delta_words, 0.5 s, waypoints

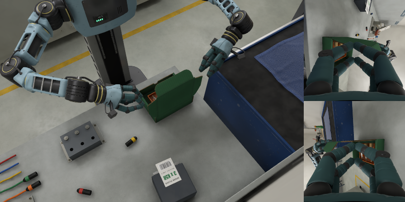R -80 753 451, 84 53 12, -49 84 -24, 0, tips 19 -5 131, 19 8 131, -19 6 131, -19 -6 131. L 173 761 583, -60 47 -64, -32 -88 -35, 0, tips 19 5 130, 19 -8 130, -19 -6 131, -19 7 130. Base. Camera 935, -4 86 51, 100 5 0

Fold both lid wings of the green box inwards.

R right 9 down 12 near 18 tipaway 9 ccw 1 tipright 2 open 1t500503499i500495498m500495498r500504498 L left 8 down 7 near 7 tipaway 0t500498499i500504499m500504499r500496499
